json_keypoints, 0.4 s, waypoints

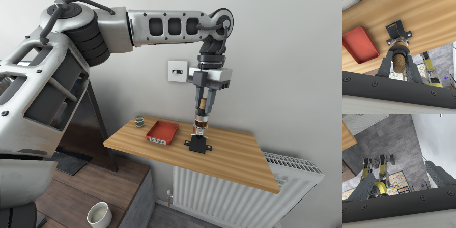R 341 -390 1299, 0 0 -100, 0 -100 0, 110. L 468 110 1116, 0 0 -100, -42 -91 0, 28. Base. Head 28 28. Camera 121 43 1270, 78 42 -47, 47 -88 0
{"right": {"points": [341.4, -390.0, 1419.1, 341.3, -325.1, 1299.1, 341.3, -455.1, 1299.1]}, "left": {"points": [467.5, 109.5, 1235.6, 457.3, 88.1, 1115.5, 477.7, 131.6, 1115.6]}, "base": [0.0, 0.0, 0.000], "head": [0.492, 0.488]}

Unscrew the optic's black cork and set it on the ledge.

{"right": {"points": [341.1, -390.3, 1418.9, 341.1, -325.3, 1298.9, 341.1, -455.3, 1298.9]}, "left": {"points": [468.0, 109.8, 1238.5, 471.8, 100.8, 1118.5, 463.3, 118.9, 1118.5]}, "base": [-0.2, 0.0, 0.000], "head": [0.489, 0.488]}
